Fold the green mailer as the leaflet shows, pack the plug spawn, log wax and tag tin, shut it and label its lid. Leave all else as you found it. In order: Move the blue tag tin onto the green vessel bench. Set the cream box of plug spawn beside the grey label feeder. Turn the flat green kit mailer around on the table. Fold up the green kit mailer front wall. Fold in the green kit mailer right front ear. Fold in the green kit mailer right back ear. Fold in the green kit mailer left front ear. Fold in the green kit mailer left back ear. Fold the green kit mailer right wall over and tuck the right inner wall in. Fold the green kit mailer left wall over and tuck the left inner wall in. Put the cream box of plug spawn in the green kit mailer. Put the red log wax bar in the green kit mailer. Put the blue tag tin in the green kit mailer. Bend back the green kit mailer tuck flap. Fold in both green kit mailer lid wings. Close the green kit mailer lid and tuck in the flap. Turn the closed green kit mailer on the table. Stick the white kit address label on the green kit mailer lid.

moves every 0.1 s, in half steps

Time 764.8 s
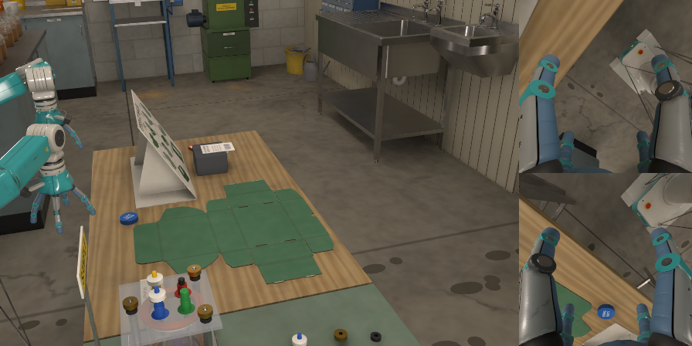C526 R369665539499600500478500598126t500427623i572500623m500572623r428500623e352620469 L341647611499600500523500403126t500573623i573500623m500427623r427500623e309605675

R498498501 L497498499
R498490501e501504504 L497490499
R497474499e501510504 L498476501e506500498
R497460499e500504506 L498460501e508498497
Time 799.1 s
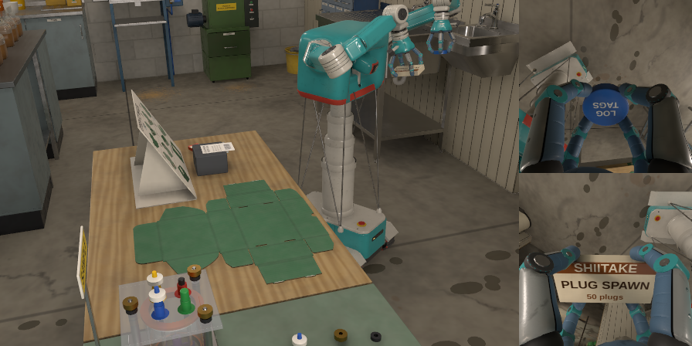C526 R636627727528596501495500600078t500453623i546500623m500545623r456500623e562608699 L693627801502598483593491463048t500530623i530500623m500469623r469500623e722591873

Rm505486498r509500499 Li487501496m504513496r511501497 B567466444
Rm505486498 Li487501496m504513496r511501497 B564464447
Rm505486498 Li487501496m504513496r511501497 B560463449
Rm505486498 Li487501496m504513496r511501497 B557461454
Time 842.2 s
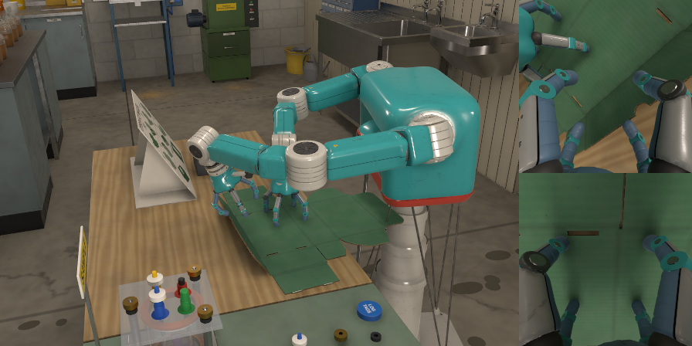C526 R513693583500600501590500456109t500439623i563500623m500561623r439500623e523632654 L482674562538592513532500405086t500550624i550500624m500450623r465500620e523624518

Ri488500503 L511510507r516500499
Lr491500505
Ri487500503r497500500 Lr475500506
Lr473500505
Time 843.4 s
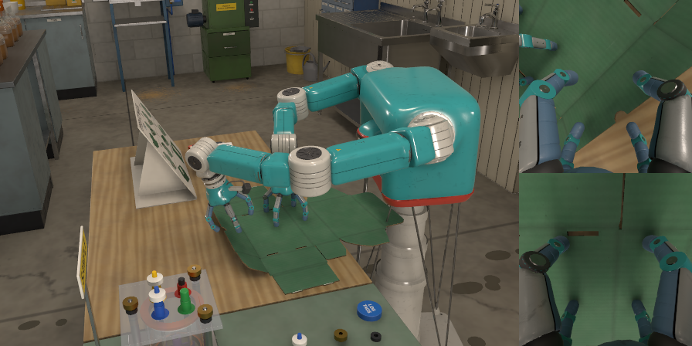C526 R513693583500600501590500456109t500439623i562500623m500561623r438500623e523632654 L477682551531594510531500405086t500550623i550500624m500450623r451500623e525626513

L498542452503500490500
L504534469
L509518489
Ri484500502 L515508501
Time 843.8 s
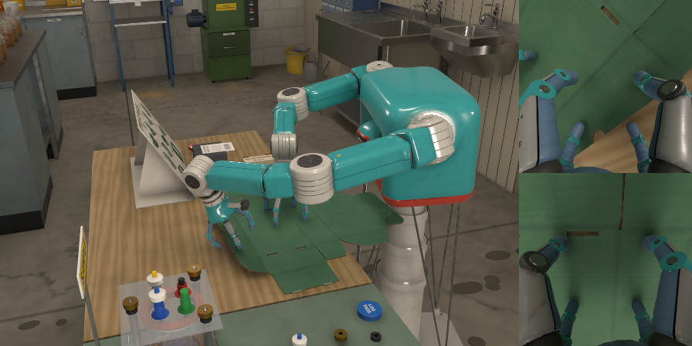C526 R513693583500600501590500456109t500439623i562500623m500561623r438500623e523632654 L478688544535593512531500405086t500550623i550500624m500450623r451500623e526630512

Rr500500501 L523502507499500498500
L525492511501500496500
L522478507502500493500
Rt500501500 L520468502503500490500
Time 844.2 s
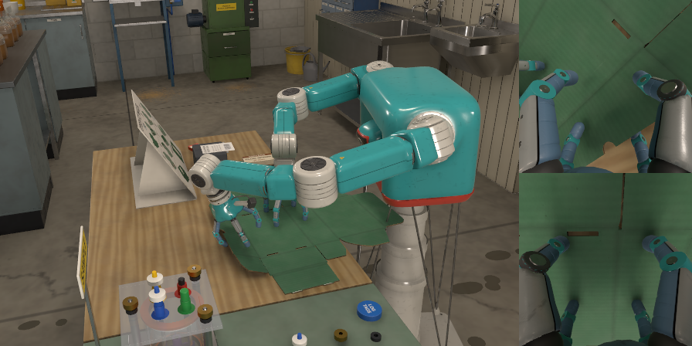C526 R513693583500600501590500456108t500439623i562500623m500561623r438500623e523632654 L483687546538592512531500405086t500550623i550500624m500450623r451500623e528630508

Ri483500502r501500500 L519462493505500490500
L520460491504500488500e506476485
L524460490504500488500e503468484
Rr502500500 L530464494503500490500e507466478
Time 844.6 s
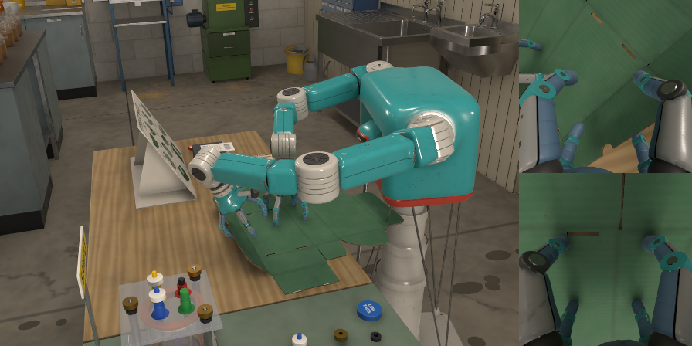C526 R513693583501600501590500456108t500439623i562500623m500561623r438500623e523632654 L488679545545588515531500405086t500550623i550500624m500450623r448500623e529625505

L537470496e513468470
Ri483500502 L542476498501500497500r505500500e519476464
Rm500499500 L544482500r507500500e523482462
L545490501r510500500e519494468
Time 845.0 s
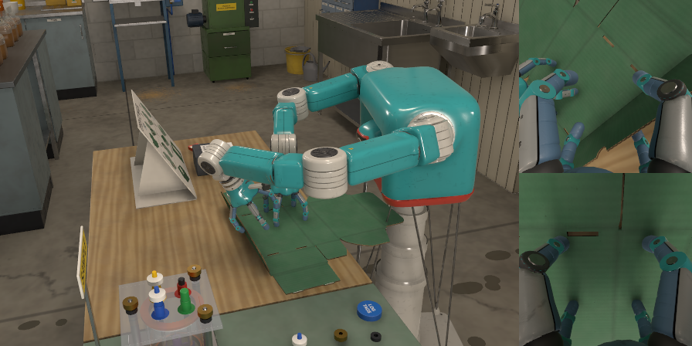C526 R513693583501600501590500456109t500439623i562500623m500561623r438500623e523632654 L497673544547587516531500405086t500550623i550500623m500450623r443500623e532619498

Ri482500502r503500500 L546498505r512500501e521498469
Rr503500501 L548508509498500501500r513500501
L544516510499500503500r513500501
Rr504500501 L540526512r512500500
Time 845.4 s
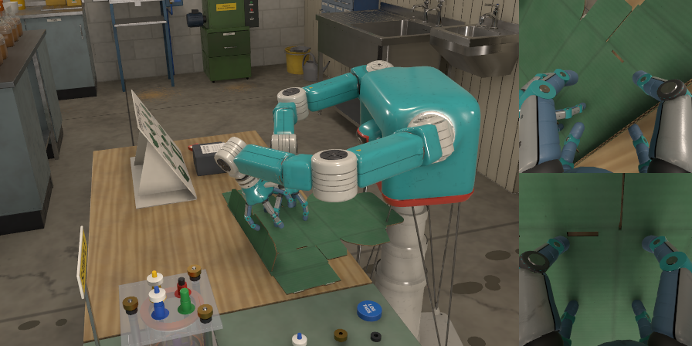C526 R513693583500600502590500456109t500439623i562500623m500561623r438500623e523632654 L506674546545588515531500405086t500550623i550500624m500450623r448500623e536619492

L536530511498498501500r511500500
Rt500501501m500498501 L521510505497498503500
Rr505500502 L499478498498500505500r509500500
L473466490499500504500
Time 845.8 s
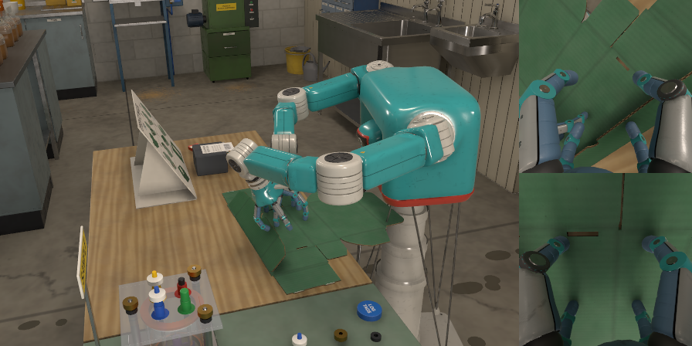C526 R513693583500600502590500456109t500439623i561500623m500561623r438500623e523632654 L510675547542590514531500405086t500550624i550500624m500450623r453500623e538618489

L455472486r505500500
Ri481500502r505500501 L448486484r503500500
L448496484501500497500r502500500
Rr506500501 L450490483500500500500r500500499
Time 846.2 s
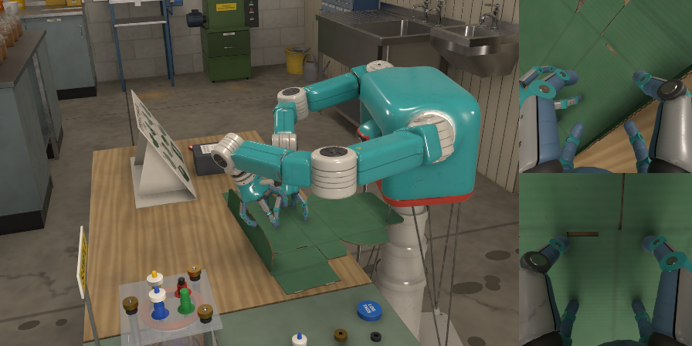C526 R513693583500600501590500456108t500439623i561500623m500561623r438500623e523632654 L500672544542589514531500405086t500550623i550500624m500450623r456500623e535617494

Rt500501500 L452476483498502507500t500499500i499500500m500501500r504500500
R498502501 L473470477501512523500t500490500i491500500m500509500r501500500
R498480501 L502470468507524538500t500494499r509500499
R496454501m500499500 L518472460510532547500t500500499i500500499m500500499r501500501
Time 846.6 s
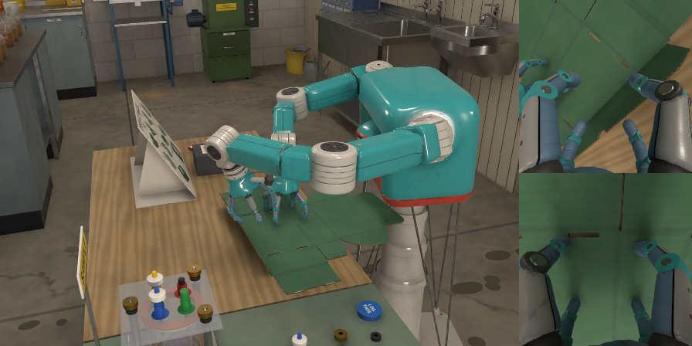C526 R513692583500600501590500456107t500440623i553500624m500560624r441500624e523631654 L493667540533594513525504403078t500545624i546500624m500454624r458500623e537614491

R496436506t500499500i505500500m500501500r498500500 L524472460513536549500t500496500i496500500m500504500r502500501
R489422510i514500499r496500499 L525472462513536549500t500487498i483500497m500517497r515500497
R475410515i516500499 L522474461512536547500t500499500i499500500m500501500r501500500
R472404518i511500498 L522474459512536547500t500496500i494500499m500506499r505500499
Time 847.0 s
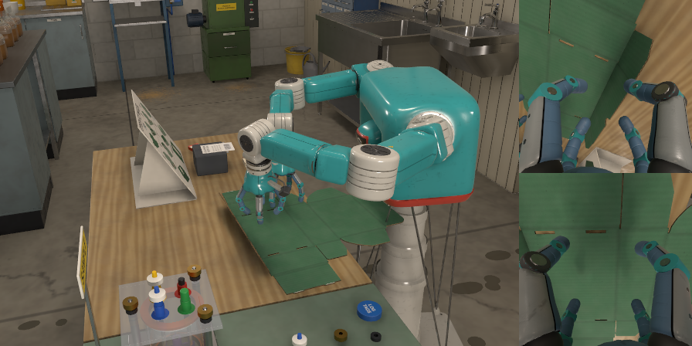C526 R510678585500600500589500455108t500439623i553500625m500560624r441500624e521622657 L497662531501598517495517402060t500537622i537500623m500463623r466500622e555609475

R474404522 L522474461512536547500t500503501i504500501m500496501r493500501
R482432515 L518482473509524533500
R494470506 L509492489505510513500
hold
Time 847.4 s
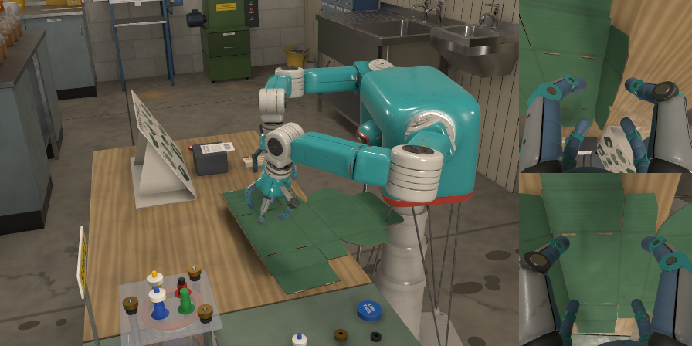C526 R506662588500600500589500455108t500439623i561500623m500560624r439500623e521614659 L500658525479594527469520407064t500539623i538500623m500462623r462500623e569606467

hold
hold
hold
hold
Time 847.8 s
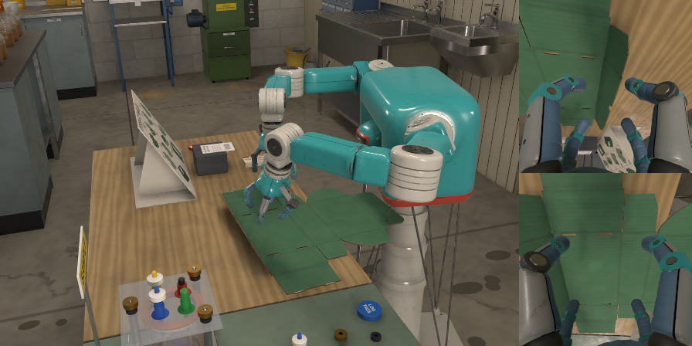C526 R505662588500600500589500455108t500439623i561500623m500560624r439500623e521614659 L500658525479594527469520407064t500539623i539500623m500461623r462500623e569606467

R502500499
hold
hold
hold
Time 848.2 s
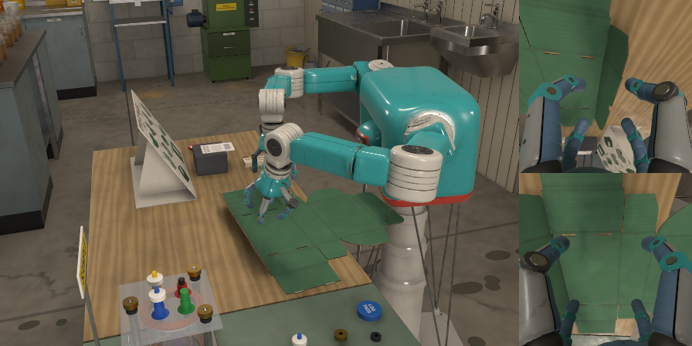C526 R506662588500600500589500455108t500439623i561500623m500560624r439500623e521614659 L500658525479594527469520407064t500539623i539500623m500461623r462500623e569606467

B500500506
B500500519
B500500538
L505496496 B500501553
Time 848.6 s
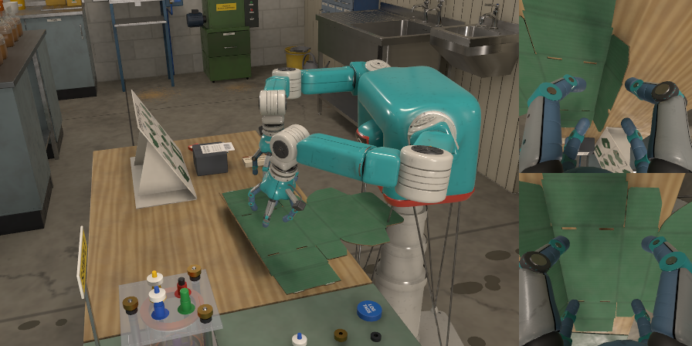C526 R507662583500600500592500460108t500439623i561500623m500560624r439500623e518614655 L504658520478594526474520406064t500539623i539500623m500461623r462500623e577606466

R503498497 B500503561
B500505565
B501506565
L502498499 B501509556
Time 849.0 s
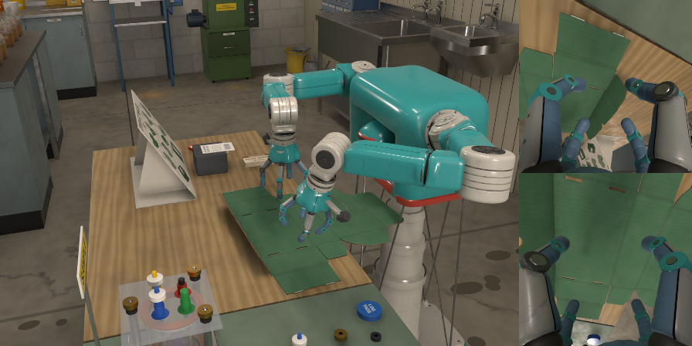C526 R513662566500600500598500478108t500439623i561500623m500560624r439500623e511614638 L523658503473594521492520402064t500539623i539500623m500461623r462500623e604606464

B500511541
B500513525
hold
R501496504 L501496502
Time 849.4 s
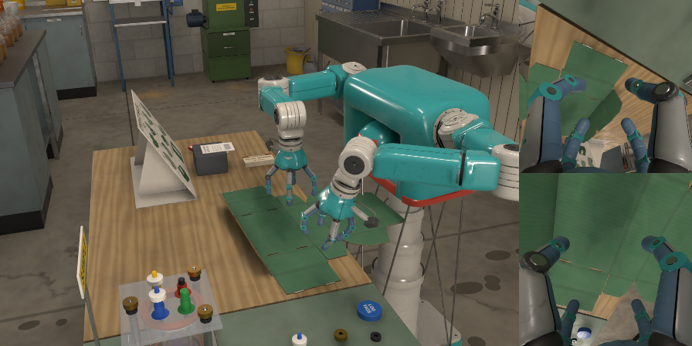C526 R516662558500600500599500487108t500439623i561500623m500560624r439500623e508614630 L532658496471594519501520402064t500539623i539500623m500461623r462500623e616606465

L499496504
hold
hold
R502498499
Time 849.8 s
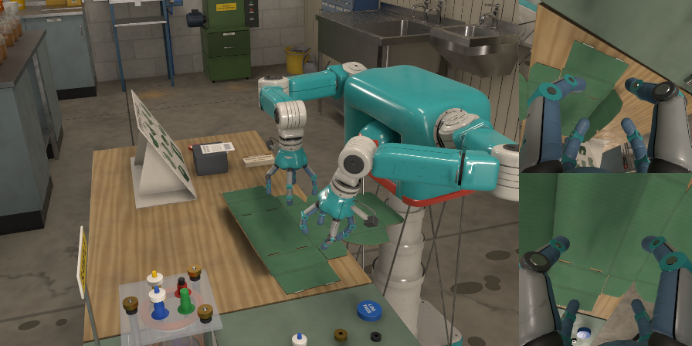C526 R516662559500600500599500487108t500439623i561500623m500560624r439500623e508614631 L532658497472594519501520402064t500539623i539500623m500461623r462500623e616606465

hold
hold
R501500508500502500500 L494498502501502502500i501500500m500499500r499500500 B500500500
R494516544500516500500 L456504513506514506500t500509500i509500500m500491500r490500500
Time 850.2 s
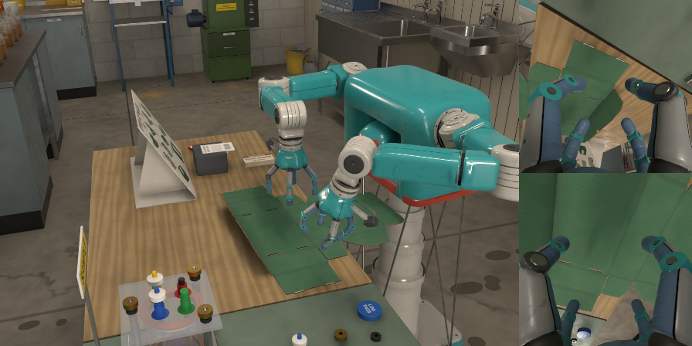C526 R517662559500600500599500486108t500439623i561500623m500560624r439500623e508614631 L532658497471594519501520402064t500539623i539500623m500461623r462500623e616607465

R489532584500530500500 L415510525514528510500t500514500i514500500m500486500r486500500
R483542603500536500500 L393514533517534511500r487500500
R485548598500536500500 L393516533517536513500
R493562566500524500500 L397512531516534516500
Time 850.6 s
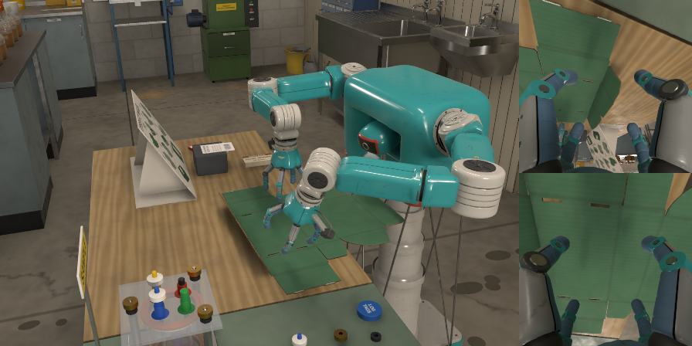C526 R514670576500600500594500466108t500439623i561500623m500560624r439500623e499620650 L513661503471589534479529407089t500552623i551500623m500449623r449500623e597616468

R498576532500512500500 L394512530515534514500
R499578511 L393514528515534514500
R501572502 L398518529515532514500
R502552499500500500500 L422534527512524511500
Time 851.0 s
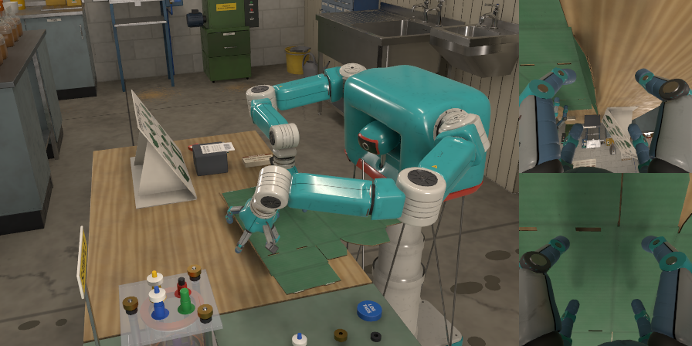C526 R513686583500600500590500457108t500439623i561500623m500560624r439500623e499630655 L490664510474581553453537420092t500553623i552500623m500448623r447500623e573625480

R503534501 L448554522507516508500
R502524499 L474564511504508505500
R502524499 L494560508
R503520501 L513534508
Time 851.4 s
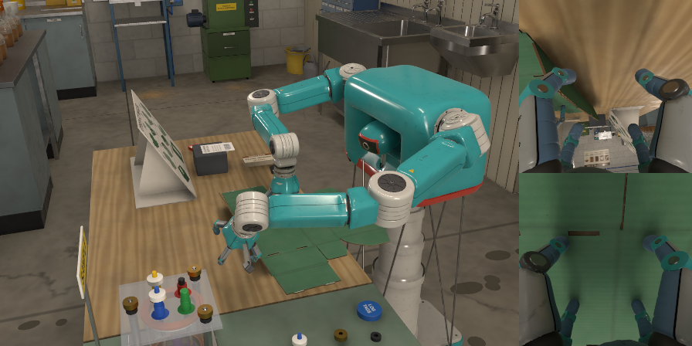C526 R513693583500600500591500457108t500439623i562500622m500561623r439500623e499632654 L481678515476576560443539428092t500553623i552500623m500448623r447500623e565633489

Ri498500501 L526506508
L530492509
Ri497500502 L531490510
Rt500501500 L531492510
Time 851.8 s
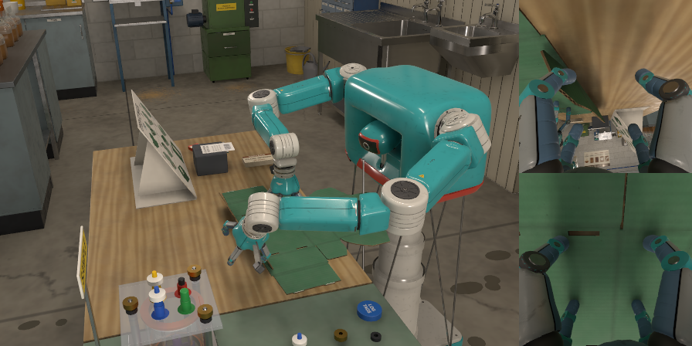C526 R513693583500600500591500457109t500439623i562500622m500561623r439500623e499632654 L487678517476577560443539427092t500553623i552500623m500448623r447500623e571634483

Rm500501500 L532490512
Ri496500502 L531490515501496497500
R503520501498500501500 L528488520501494497500i501500500
L523486530501494497500
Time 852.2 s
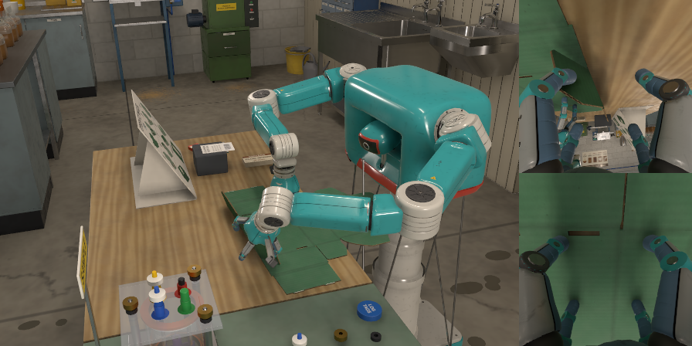C526 R513693583500600501591500458109t500439623i562500623m500561623r439500623e499632654 L493676520475577559445539426092t500553623i552500623m500448623r447500623e578633479

L517484538502494495500
Ri495500502 L504482543502492495500
Rt500502501 L493484547501492497500
Ri494500502 L485486548501496497500
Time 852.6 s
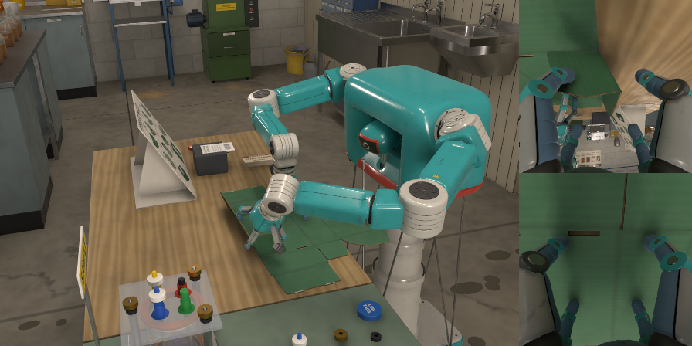C526 R513693583500600501591500458109t500439623i563500623m500561623r439500623e499632654 L495674528474577559450541424092t500553623i554500623m500448623r447500623e578631478

L478490546
L472496541
Ri493500502 L469498538i499500499
Rr500500501 L466504535
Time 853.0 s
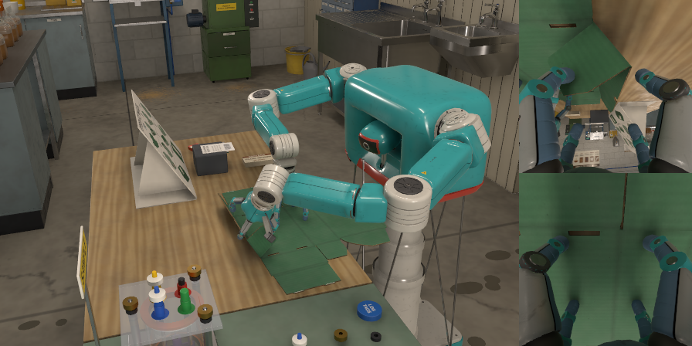C526 R513693583500600501591500458109t500439623i562500623m500561623r439500623e500632653 L489672538474577559451542424092t500553623i554500623m500448623r447500623e571631483

L460508533i498500500
L458512525
Ri492500502 L459516516i497500501
L474512509
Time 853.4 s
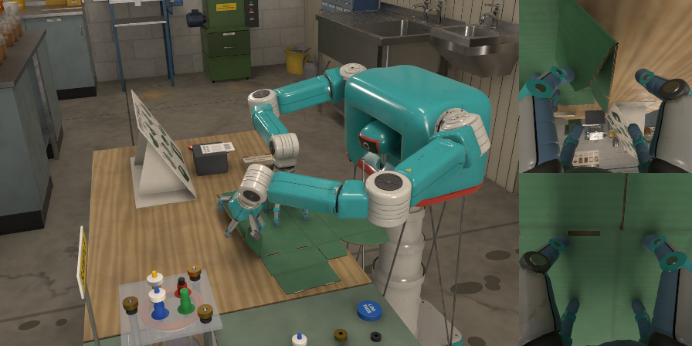C526 R513693583500600501591501458109t500439623i562500623m500561623r439500623e500632654 L481675544475577559451542424092t500553623i554500623m500448623r447500623e563633491

hold
Rt500503500i491500502
Rr499500500 Li498500500
hold
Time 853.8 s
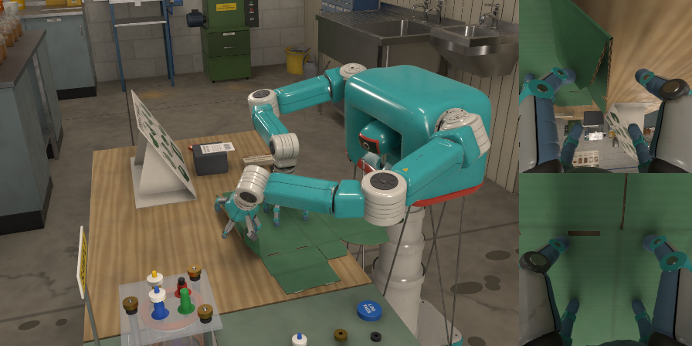C526 R513693583500600501591500458108t500439623i562500623m500561623r439500623e500632654 L479676544474577559451542424092t500553623i553500623m500448623r447500623e562633493

Ri490500502
L497500497
L496500495
Ri489500502
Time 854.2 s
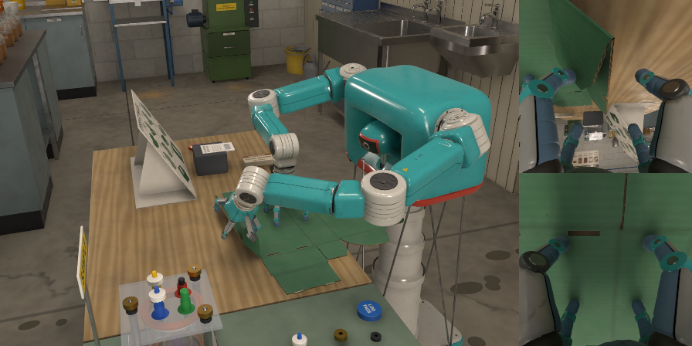C526 R513693583500600501591500458108t500440623i562500623m500561623r439500623e499632654 L479676544474577559451542424092t500553623i552500623m500448623r447500623e562633493

hold
Rt500501500
Ri488500502
L506496498t500499500i497500500m500502500r503500500
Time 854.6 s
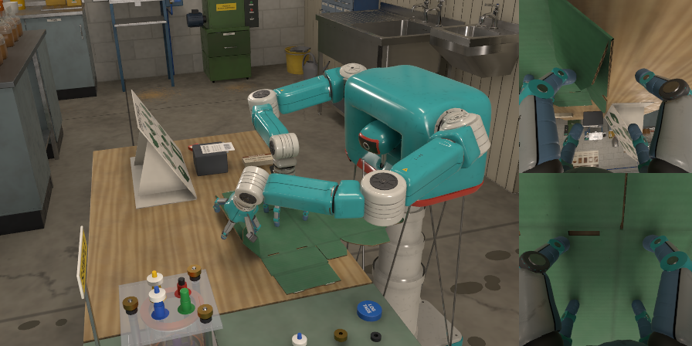C526 R513693583500600501591500458108t500440623i562500623m500561623r439500623e499632654 L479676544474577559451542424092t500553623i552500623m500448623r447500623e562633493

L520494497t500489499i483500499m500516499r516500499
L531494498t500478497i469500495m500530495r531500495
Ri487500503 L537496498t500466492i455500485m500545485r545500485
Rt500501501 L539498497t500502501i506500501m500495501r495500501
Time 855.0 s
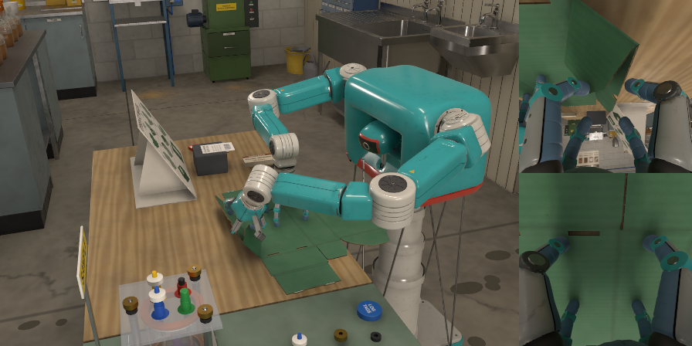C526 R513693583500600501591500458108t500440623i562500623m500561623r439500623e499632654 L485675543474577559451542424046t500533621i526500619m500473620r474500619e566633488

Rm500499500 L540502495i523500504m500481504r480500504
Ri486500503 L539506495t500513504i529500508m500479507r478500507
L534508495t500505500i513500501m500489501r489500501
L530510494t500501500i501500500r497500500
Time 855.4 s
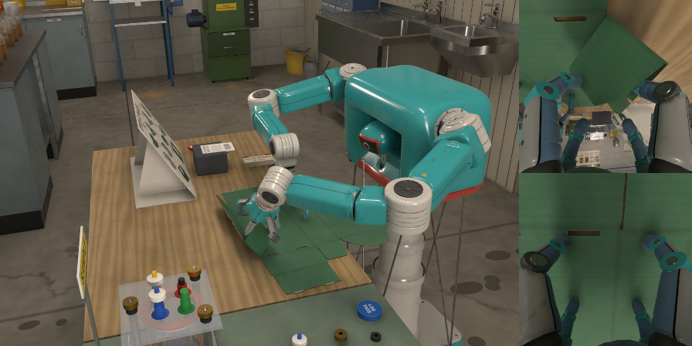C526 R513693583500600501591501458108t500440623i562500623m500561623r439500623e500632653 L493676542474576559451542424067t500540623i545500624m500460623r459500623e573633482

L529516492t500503500i498500499
Ri485500502 L526512485t500510500i501500499m500494500r494500500
R501520502 L515500469t500512500i501500499m500494500
L502484457t500514500i501500500r494500500
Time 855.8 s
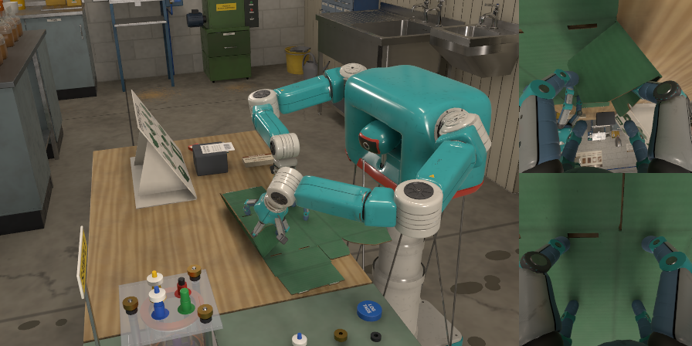C526 R513693583500600502591501458108t500440623i561500623m500561623r438500623e500632653 L498676540474577559449541424075t500543623i549500623m500455623r455500623e577632479

Rr501500500 L493472454t500514500i501500500m500495500r495500500
Rt500500499r502500500 L501458455t500512499m500497500r497500500
L530438452497500499500t500509499
L561438462491512503500t500499500
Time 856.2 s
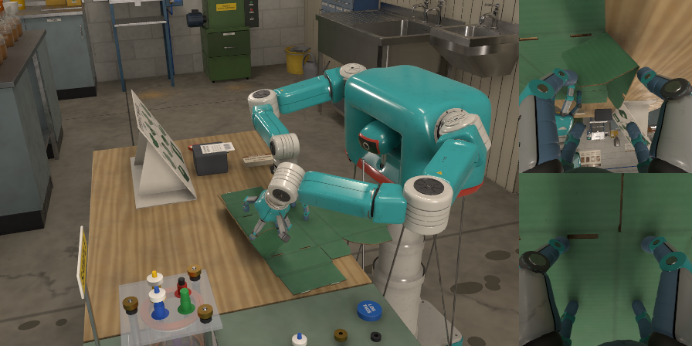C526 R513693583500600502591501458108t500440623i560500623m500561623r437500623e500632653 L500667530475577558450541424092t500556622i551500623m500451623r451500623e581627475

Rr503500501 L587476489477532506500t500495501
Rt500500501 L601514512465546508500t500494501i499500500
Ri487500503m500498501r504500502 L605532521461552509500t500496500
L605536523459554510500
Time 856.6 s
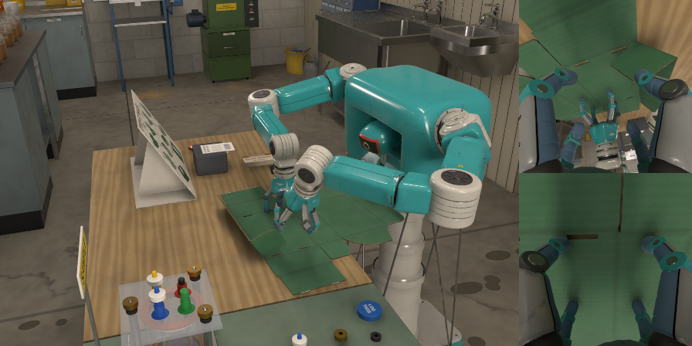C526 R513693583500600502591501458108t500440623i560500623m500561623r437500623e500632653 L521667530485588545427521435087t500551623i550500623m500450623r451500623e591622470

Rt500499501m500499501 L603538524459554510500
Rt500499500r505500501 L593546523460550507500
Ri488500502 L568562519465536502500
L541574514469522496500
